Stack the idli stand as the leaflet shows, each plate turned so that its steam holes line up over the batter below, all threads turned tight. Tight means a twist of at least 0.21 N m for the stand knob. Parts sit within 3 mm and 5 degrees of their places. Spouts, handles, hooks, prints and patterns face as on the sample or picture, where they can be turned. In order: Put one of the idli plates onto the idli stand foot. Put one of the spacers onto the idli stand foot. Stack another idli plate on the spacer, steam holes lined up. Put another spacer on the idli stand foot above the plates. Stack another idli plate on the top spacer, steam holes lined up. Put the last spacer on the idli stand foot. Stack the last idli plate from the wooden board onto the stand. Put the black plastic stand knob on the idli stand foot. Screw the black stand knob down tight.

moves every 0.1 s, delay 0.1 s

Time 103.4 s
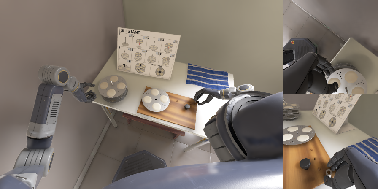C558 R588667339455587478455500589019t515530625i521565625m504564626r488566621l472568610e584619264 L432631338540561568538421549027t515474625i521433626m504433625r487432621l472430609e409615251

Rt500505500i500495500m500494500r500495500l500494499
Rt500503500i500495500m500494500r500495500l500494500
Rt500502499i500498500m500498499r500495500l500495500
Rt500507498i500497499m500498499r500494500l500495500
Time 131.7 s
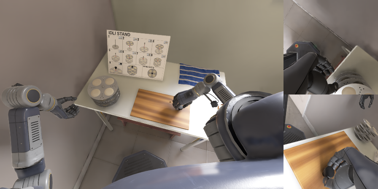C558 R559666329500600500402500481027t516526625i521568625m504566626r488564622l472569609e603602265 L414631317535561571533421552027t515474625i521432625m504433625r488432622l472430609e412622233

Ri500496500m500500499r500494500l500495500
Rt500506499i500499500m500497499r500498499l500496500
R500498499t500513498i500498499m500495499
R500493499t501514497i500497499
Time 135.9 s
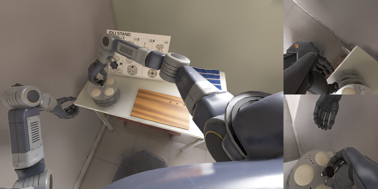C558 R441633352500600500409500459024t516527624i521567625m504565626r488560621l472563609e529580326 L415631317535561571533421552027t515474625i521432625m504433625r488432622l472430609e413622233

R501501498502500502500
R502502498501500502500
R502503498501500502500
R501504499
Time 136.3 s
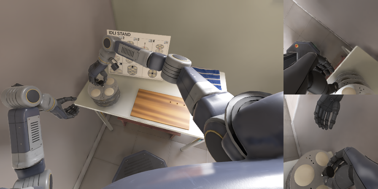C558 R441634352497600502409499458024t516527624i521567625m504565626r488560621l472563609e532582326 L415631317535561571533421552027t515474625i521432625m504433625r488432622l472430609e413622233

R501506499
R501506499
R501505499
hold
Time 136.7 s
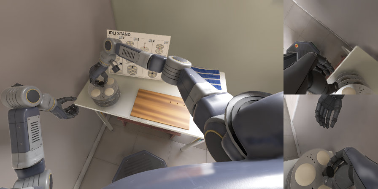C558 R441637352497600502409498459024t516527624i521567625m504565625r488560621l472563609e532583325 L415631317535561571533421552027t515474625i521432625m504433625r488432622l472430609e413622233

R501501499500502500500
R501501499500514500500
R501501499501528500500e525505502
R501501498501536500500
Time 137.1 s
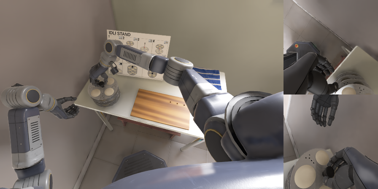C558 R441637352498600504402499478024t515527624i521567625m504565625r488560621l472563609e537584326 L415631317535561571533421552027t515474625i521432625m504433625r488432622l472430609e413622233

R501502498500539500500e520506499
R501502498500540501500e510517493
R500501498500541501500e499529485
R500501498500543500500e487534480
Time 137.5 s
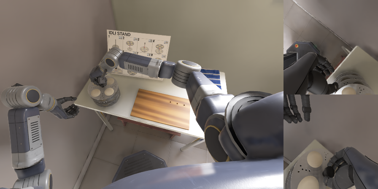C558 R441637352500600504407498536024t515527624i521567625m503566625r488560621l472563609e542591323 L415631317535561571533421552027t515474625i521432625m504433625r488432622l472430609e412622233

R500501499500547500500e476532478
R500501499500552500500
R500501499501555500500
R500501499501556500500t501513497i500494499m501491496
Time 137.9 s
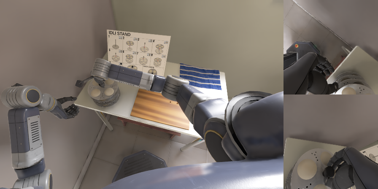C558 R441637352502600503456498590024t515527624i521567625m503566625r488560621l472563609e529599316 L415631317535561571533421552027t515474625i521432625m504433625r488432622l472430609e412622233

R500501500501557500500
R500501500500557500500
R500500500500551500500
R500500499501542499500
